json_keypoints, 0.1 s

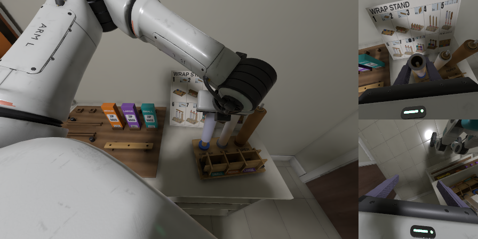R 340 -390 311, 0 0 -100, 0 100 0, 128. L 479 129 234, 57 29 -77, 45 -89 0, 43. Base. Head 34 45. Camera 138 45 526, 59 39 -71, 56 -83 0
{"right": {"points": [340.3, -390.1, 431.4, 340.3, -464.0, 311.3, 340.2, -316.0, 311.4]}, "left": {"points": [410.6, 94.4, 325.9, 493.6, 101.0, 233.9, 465.2, 157.3, 233.9]}, "base": [0.0, 0.0, 0.000], "head": [0.593, 0.786]}

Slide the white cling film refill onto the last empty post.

{"right": {"points": [340.1, -390.2, 431.4, 340.1, -464.1, 311.3, 340.1, -316.1, 311.4]}, "left": {"points": [410.2, 94.7, 303.2, 492.6, 102.1, 211.1, 465.1, 156.6, 211.1]}, "base": [-0.1, 0.0, 0.000]}
